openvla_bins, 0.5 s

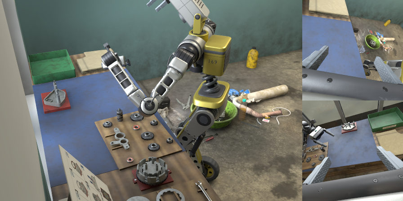R 12 -536 1940, -74 68 -1, -41 -44 80, 110. L -175 -184 1796, 10 5 99, 98 -15 -9, 110. Base. Camera 1864, -2 -85 -53

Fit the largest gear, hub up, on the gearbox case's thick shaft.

128 128 128 128 128 128 255 128 128 127 128 128 128 255 128 128 150
